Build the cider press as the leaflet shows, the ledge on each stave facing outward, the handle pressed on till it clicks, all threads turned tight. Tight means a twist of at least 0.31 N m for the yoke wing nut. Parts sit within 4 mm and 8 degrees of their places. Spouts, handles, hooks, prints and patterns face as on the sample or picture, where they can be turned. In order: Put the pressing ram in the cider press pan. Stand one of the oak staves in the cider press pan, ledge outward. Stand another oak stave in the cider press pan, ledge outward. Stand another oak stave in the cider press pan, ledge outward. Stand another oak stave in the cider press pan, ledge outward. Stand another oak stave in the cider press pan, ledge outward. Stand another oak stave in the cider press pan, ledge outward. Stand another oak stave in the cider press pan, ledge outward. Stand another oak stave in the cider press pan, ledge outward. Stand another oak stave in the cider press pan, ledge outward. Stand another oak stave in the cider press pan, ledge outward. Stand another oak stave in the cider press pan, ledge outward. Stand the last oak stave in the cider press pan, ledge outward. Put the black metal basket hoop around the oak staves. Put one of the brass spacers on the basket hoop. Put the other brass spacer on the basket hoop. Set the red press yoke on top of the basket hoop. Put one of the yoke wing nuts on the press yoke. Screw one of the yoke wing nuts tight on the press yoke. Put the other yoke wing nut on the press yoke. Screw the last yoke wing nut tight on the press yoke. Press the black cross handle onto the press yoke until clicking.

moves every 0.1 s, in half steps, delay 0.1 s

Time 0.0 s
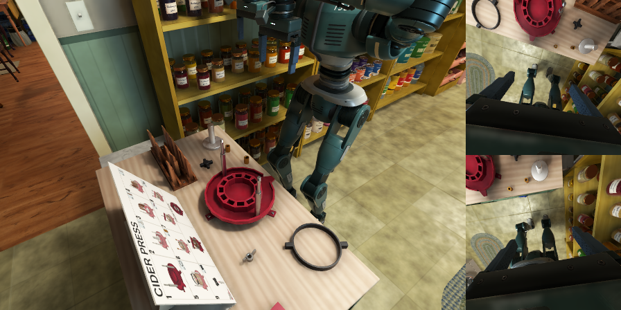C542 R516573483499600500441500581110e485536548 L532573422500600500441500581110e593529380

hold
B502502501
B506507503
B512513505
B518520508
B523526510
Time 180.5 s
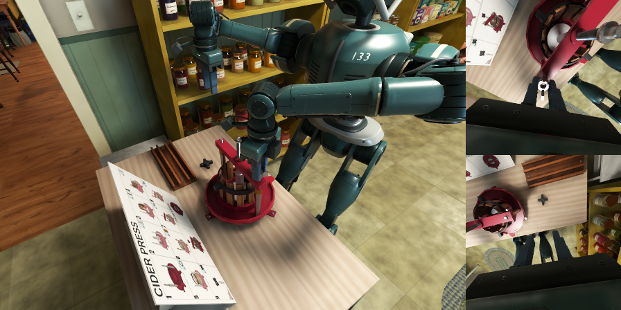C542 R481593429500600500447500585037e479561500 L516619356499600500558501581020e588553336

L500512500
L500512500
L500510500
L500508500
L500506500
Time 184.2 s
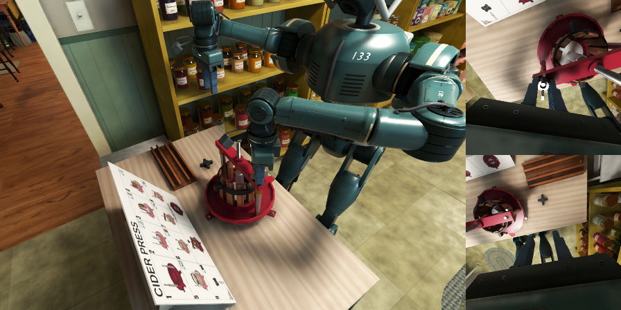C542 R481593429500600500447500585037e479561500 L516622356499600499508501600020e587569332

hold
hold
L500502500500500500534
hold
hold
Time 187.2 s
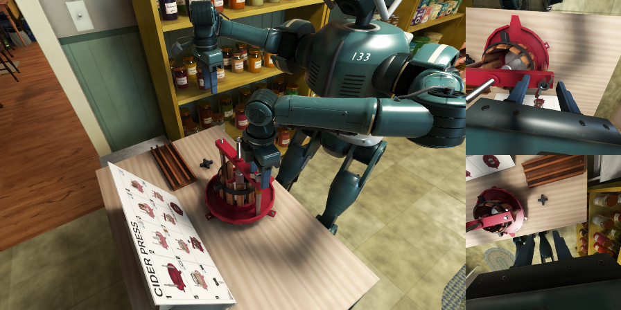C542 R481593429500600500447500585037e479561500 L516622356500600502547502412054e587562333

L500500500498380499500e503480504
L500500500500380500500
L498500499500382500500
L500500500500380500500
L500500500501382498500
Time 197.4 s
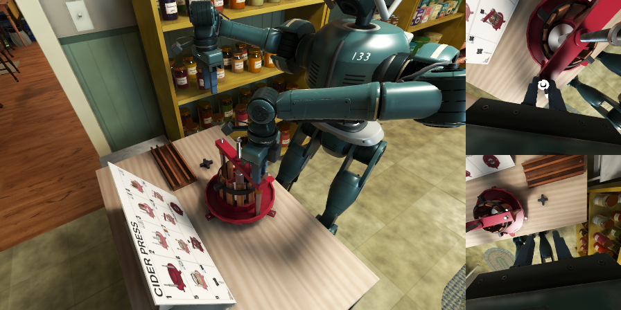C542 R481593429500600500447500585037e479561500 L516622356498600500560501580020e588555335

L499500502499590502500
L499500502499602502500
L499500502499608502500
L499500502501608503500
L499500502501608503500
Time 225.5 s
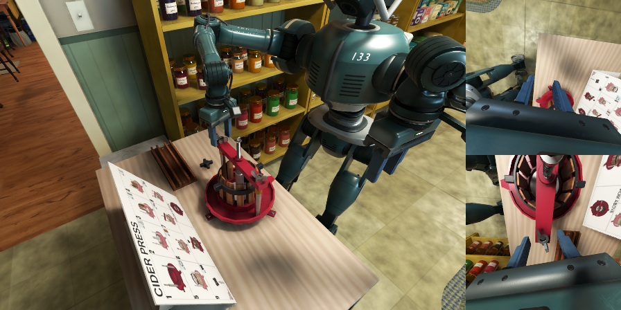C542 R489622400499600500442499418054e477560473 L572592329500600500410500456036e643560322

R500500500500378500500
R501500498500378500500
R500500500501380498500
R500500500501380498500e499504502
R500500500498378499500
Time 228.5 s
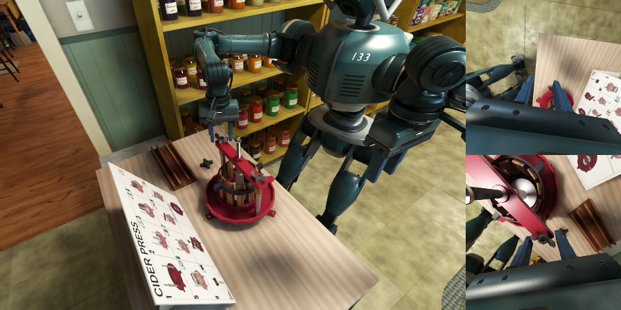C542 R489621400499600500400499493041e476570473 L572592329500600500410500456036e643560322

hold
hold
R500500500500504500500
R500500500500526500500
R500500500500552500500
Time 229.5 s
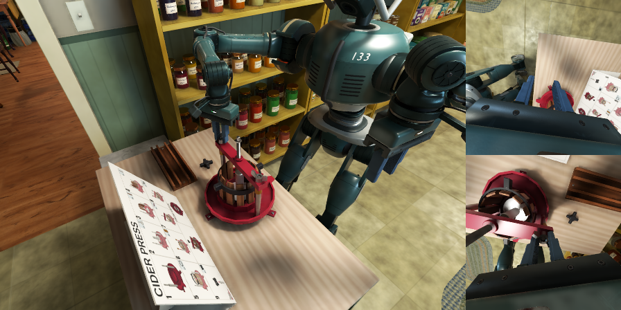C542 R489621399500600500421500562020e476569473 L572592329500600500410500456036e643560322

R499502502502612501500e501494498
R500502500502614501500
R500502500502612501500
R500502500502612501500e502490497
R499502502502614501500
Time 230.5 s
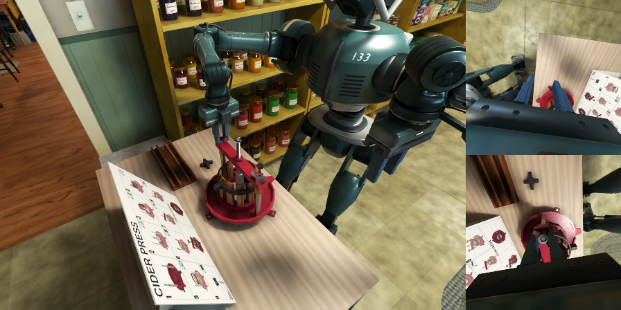C542 R489621399500600500589500546020e476566473 L572592329500600500410500456036e643560322

R500502500501570498500
R499502502501570498500
R499502502501570498500
R500502500501570498500
R500502500501570498500e502490501
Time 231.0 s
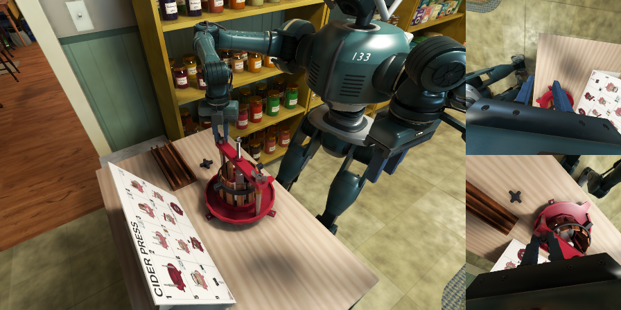C542 R489622399500600499599500484020e476565473 L572592329500600500410500456036e643560322

R500502500501570498500
R500502500501572498500
R500502500501574498500
R500500500500488500500
hold
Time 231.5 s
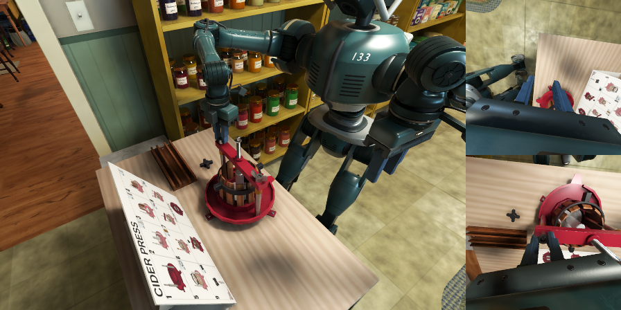C542 R489622399500600499573500431020e477563473 L572592329500600500410500456036e643560322

R500500500500478500500
hold
hold
R500500500500498500518
hold
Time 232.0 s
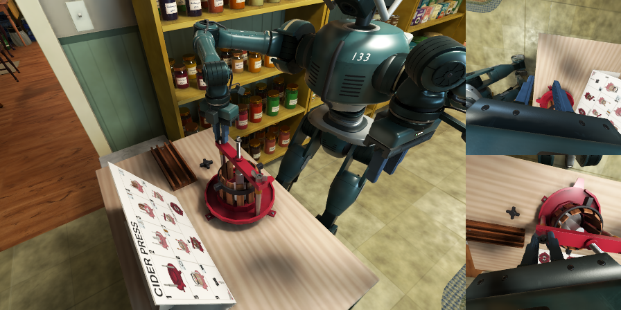C542 R489622399500600500582500443020e477564473 L572592329500600500410500456036e643560322

hold
hold
hold
hold
R500482500498500499537
R496462503498502499500
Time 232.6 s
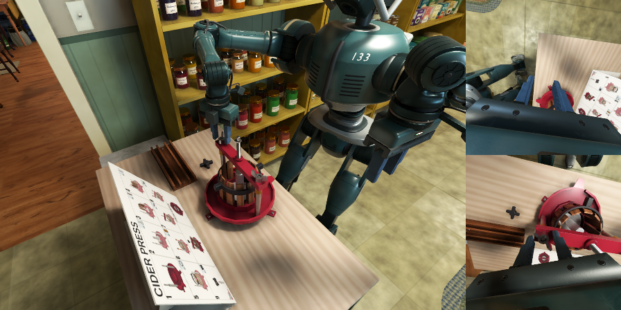C542 R489621399500600500583500444037e476564473 L572592329500600500410500456036e643560322

R490448510500508500500
R479448525502516501500
R463462546500530500500
R449484563500540500500e501494567
R442514571500544500500
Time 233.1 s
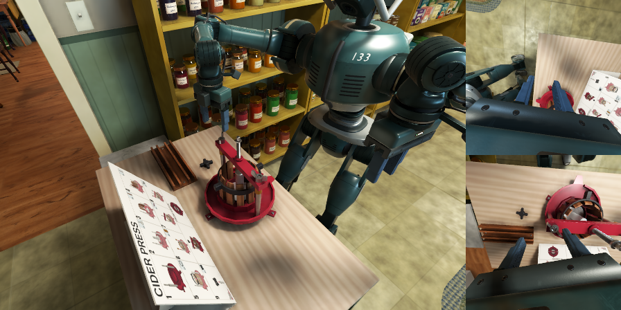C542 R482610408500600499570499428074e477560483 L572592329500600500410500456036e643560322

R445538570500542500500
R453570559502536501500
R463594546502530501500
R474610534503520499500
R483614522500514500500
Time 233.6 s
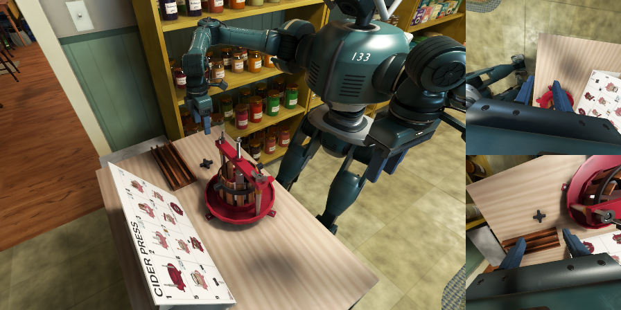C542 R470629422500600500545500411074e477569496 L572592329500600500410500456036e643560322

R490618513e497536501
R495618509500504500500e496536491
R498606503e495532484
R500594500
R500568500
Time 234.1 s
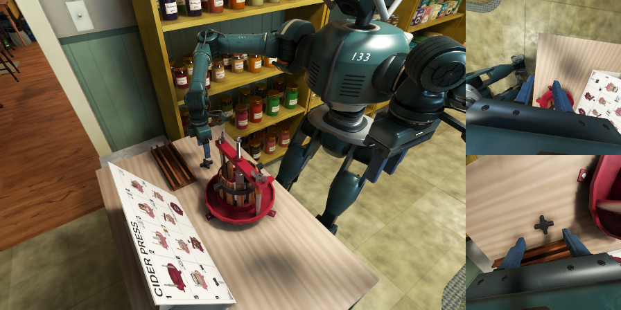C542 R469658424500600500541500409074e476578494 L572592329500600500410500456036e643560322

R500544500
R500522500
R500506500
hold
hold
R500516500
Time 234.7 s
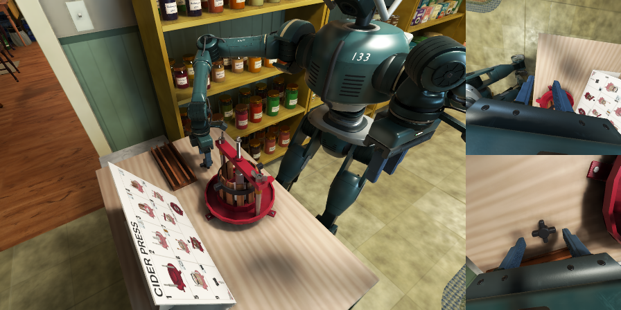C542 R469664424500600500542500409074e476581493 L572592329500600500410500456036e643560322

R503534499
R503542499
R503536499
R500522500
hold
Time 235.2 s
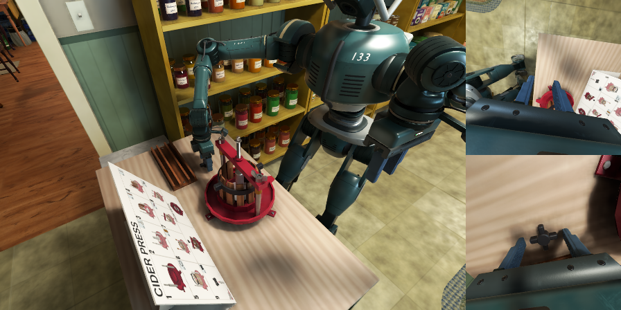C542 R469671424500600500542500409074e476584491 L572592329500600500410500456036e643560322

hold
hold
R500498500500500500460
R500500500500500500460
R500500500500500500460
R500500500500500500460
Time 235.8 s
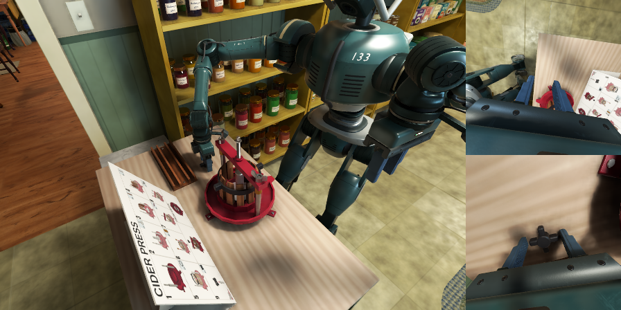C542 R469672424500600500542500409061e476584491 L572592329500600500410500456036e643560322

R500500500500500500460
R501500498500500500490
R500488500500500500490
R500468500500500500490
R500438500
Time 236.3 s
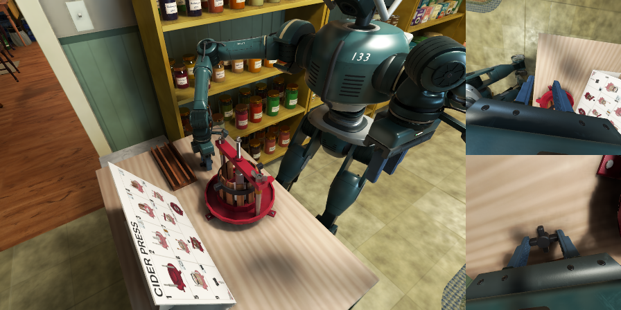C542 R469671424500600500542500409053e476584491 L572592329500600500410500456036e643560322

R500410500
R499388497e503452523 Le500500500
R502374497e504448521
R507372492e504452509
R510370483
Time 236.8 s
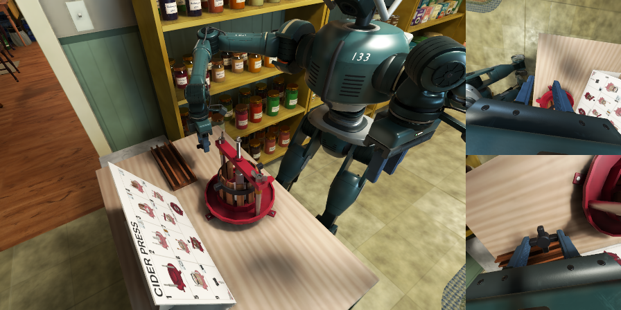C542 R470640423500600499542500409053e477572497 L572592329500600500410500456036e643560322

R518376471
R527380460500496500500
R538392445
R548402431500494500500
R560420419500494500500e507450414
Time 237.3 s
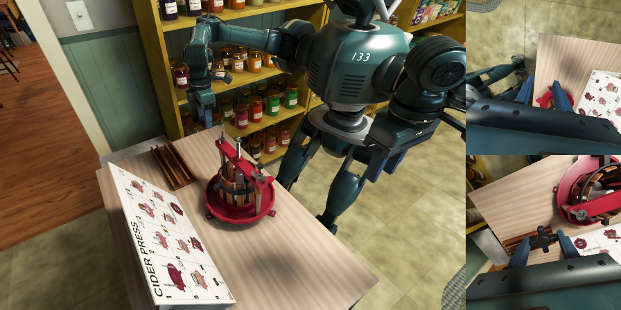C542 R477613414500600499544500410053e477563490 L572592329500600500410500456036e643560322

R567438409500492500500e513454404
R570452404500492500500e519462396
R570460400500492500500e526470393
R566470407500494500500e530476402
R560478419498494499500e531482416
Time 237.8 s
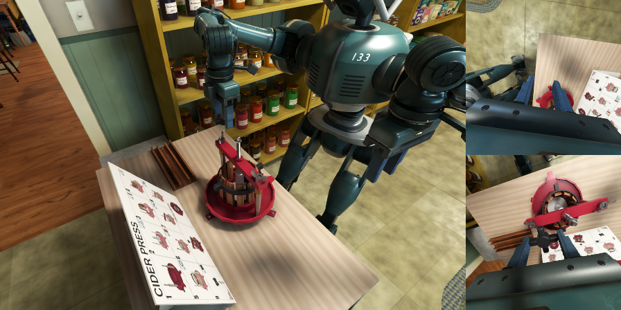C542 R494598389500600500550500413053e481552465 L572592329500600500410500456036e643560322

R542494441
R523508467
R508514486500498500500
hold
R500502500500500500500
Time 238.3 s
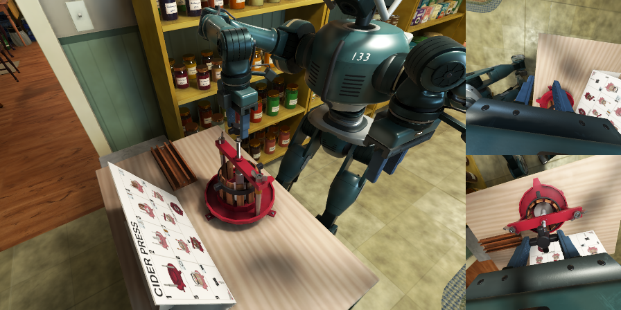C542 R502598378500600500552500415053e486550451 L572592329500600500410500456036e643560322

hold
hold
R500502500
R502508501
R502512501
R502512501
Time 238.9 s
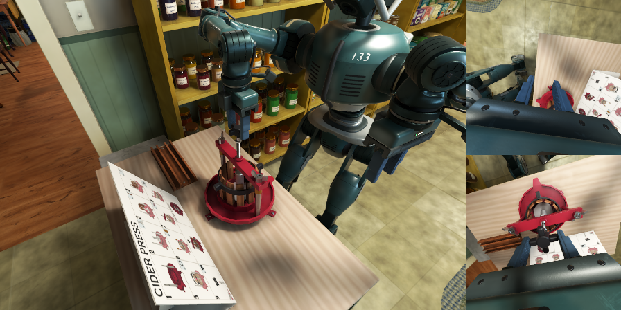C542 R502599378500600500552500415053e486551451 L572592329500600500410500456036e643560322

R502510501
R502512501
R500512500
R500512500
R500510500
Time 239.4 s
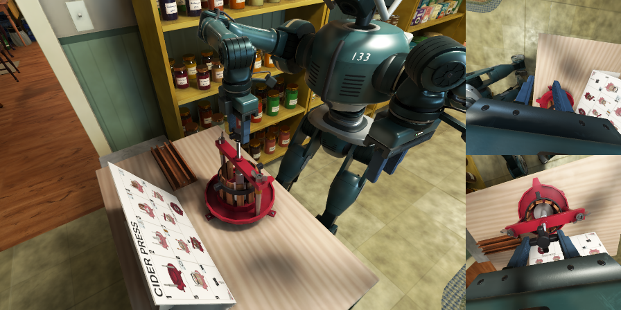C542 R503603378500600500552500415053e485552451 L572592329500600500410500456036e643560322

R500512500
R500512500
R502512501
R502514501
R500518500
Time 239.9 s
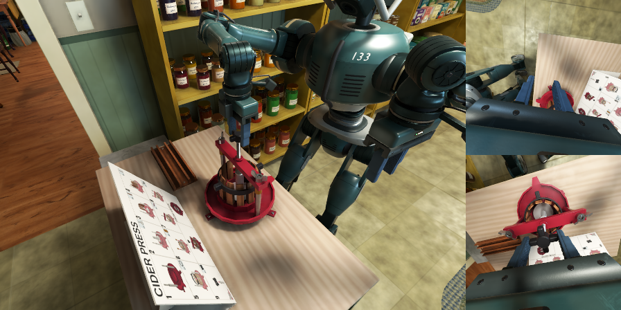C542 R503604378500600499552500415053e485553451 L572592329500600500410500456036e643560322

R500522500
R502526501
R502532501
R502536501
R502542501
R501546503
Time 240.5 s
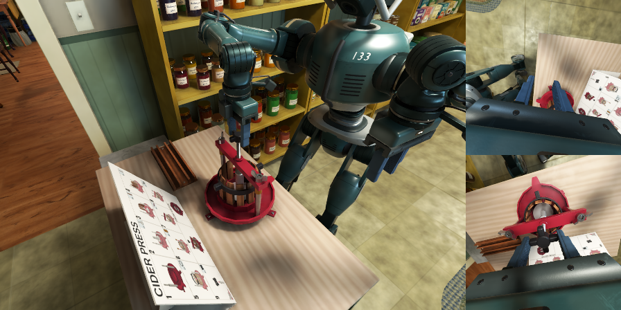C542 R503604378500600499552500415053e485554451 L573592330500600499410500456036e643560322

R497502498
R500502500
hold
L500498500
hold
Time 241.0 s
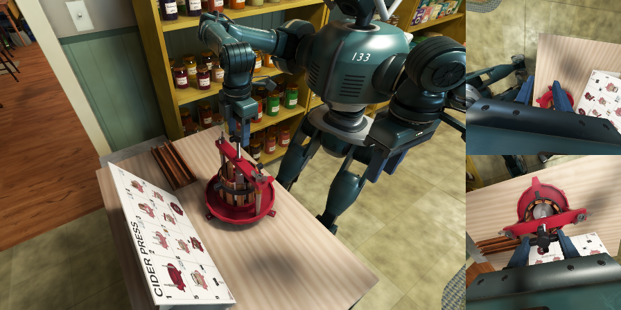C542 R503604378500600499552500415053e485554451 L572592329500600500410500456036e643560322

hold
R502498501
R502494501
hold
hold
hold
R502498501500500500500
hold
hold
hold
R500500500
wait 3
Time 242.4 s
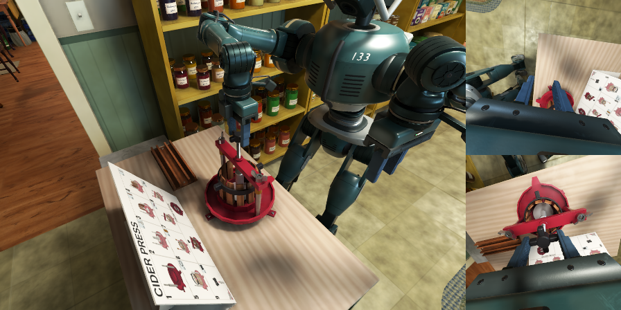C542 R503604378500600499552500415053e485553451 L572592329500600500410500456036e643560322

R500500500500500500516
hold
hold
hold
R500496500
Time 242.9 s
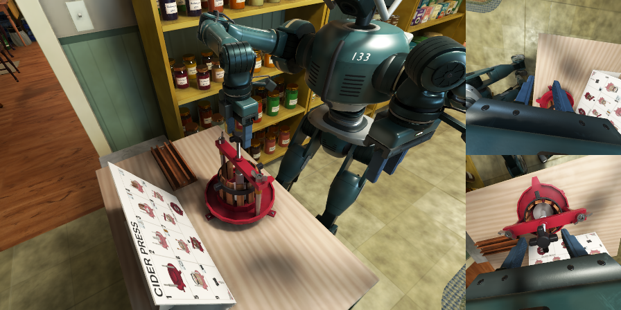C542 R503604378500600499552500415069e485553451 L572592329500600500410500456036e643560322

R501478503
R499460506
R492450523
R479450546
R468458574501500498500
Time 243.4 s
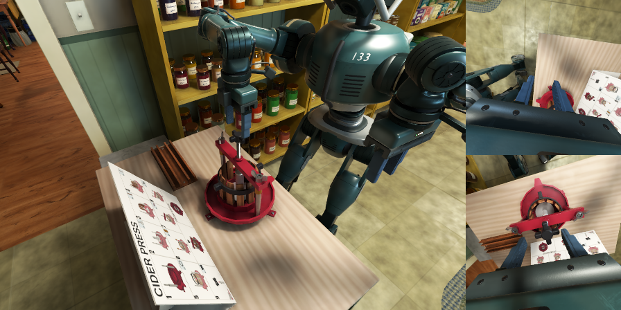C542 R502596381499600499552500415069e485551453 L572592329500600500410500456036e643560322

R459470594
R455484603
R455492608
R455500608
R454504605
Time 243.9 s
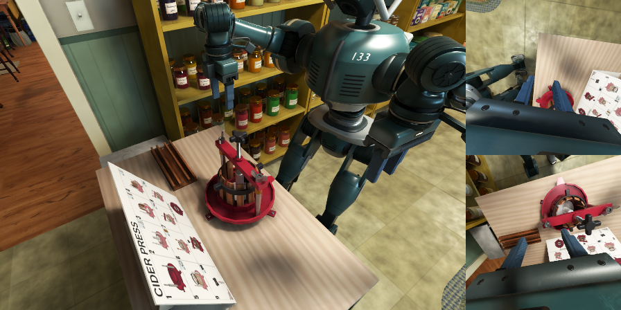C542 R491590407500600499552499415069e480551477 L572592329500600500410500456036e643560322

R459504594e504518592
R464504581
R475502557
R483502539
R493500517
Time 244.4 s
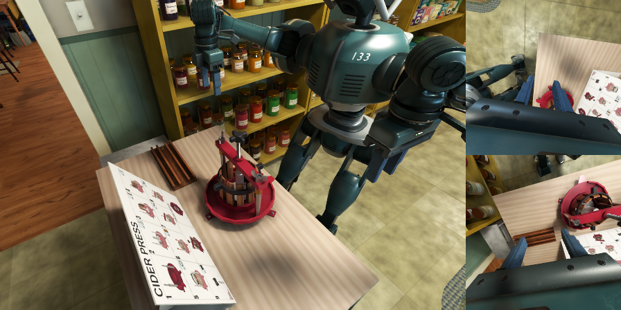C542 R482591428500600499552499415069e480556499 L572592329500600500410500456036e643560322

hold
R500500500
hold
hold
hold
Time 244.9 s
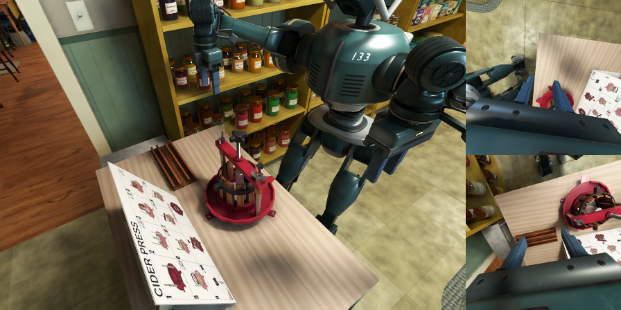C542 R481592429500600500552500415069e480557501 L572592329500600500410500456036e643560322

hold
hold
hold
hold
hold
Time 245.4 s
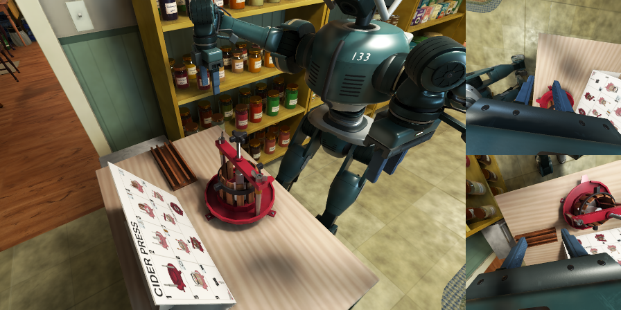C542 R481592429500600500552500415069e480557501 L572592329500600500410500456036e643560322

done
